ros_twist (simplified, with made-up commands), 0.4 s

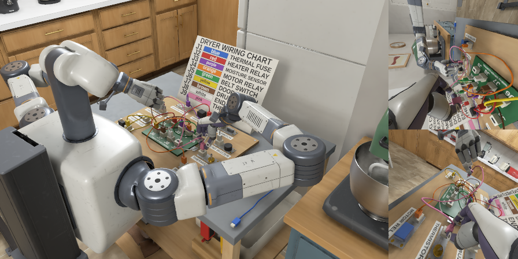R 475 -50 58, -19 6 -98, 15 99 3, 3, tips 16 35 124, 16 61 125, 7 45 62, -10 43 56, -22 42 51. L 474 145 152, 76 -11 -64, 13 99 0, 4, tips 16 -32 124, 16 -59 125, 7 -44 66, -10 -42 58, -21 -41 53. Base. Camera -304 -610 789, 65 50 -57, 60 -80 -2

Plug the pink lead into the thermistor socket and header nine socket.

right_twist: {linear: {x: -0.001, y: -0.001, z: -0.011}, angular: {x: -0.04, y: -0.14, z: 0.02}}
right_gripper: {position: 0.000}
right_thumb: {thumb_x: 0.000, thumb_y: 0.002, thumb_z: -0.003}
right_index: {index_x: 0.000, index_y: -0.005, index_z: -0.003}
right_middle: {middle_x: 0.000, middle_y: 0.000, middle_z: 0.000}
right_ring: {ring_x: 0.000, ring_y: 0.000, ring_z: 0.000}
right_little: {little_x: 0.000, little_y: 0.000, little_z: 0.000}
left_twist: {linear: {x: 0.000, y: 0.000, z: 0.000}, angular: {x: 0.00, y: 0.00, z: 0.00}}
left_gripper: {position: 0.000}
left_thumb: {thumb_x: 0.000, thumb_y: 0.000, thumb_z: 0.000}
left_index: {index_x: 0.000, index_y: 0.000, index_z: 0.000}
left_middle: {middle_x: 0.000, middle_y: 0.000, middle_z: 0.000}
left_ring: {ring_x: 0.000, ring_y: 0.000, ring_z: 0.000}
left_little: {little_x: 0.000, little_y: 0.000, little_z: 0.000}
cmd_vel: {linear: {x: 0.000, y: 0.000}, angular: {z: 0.000}}
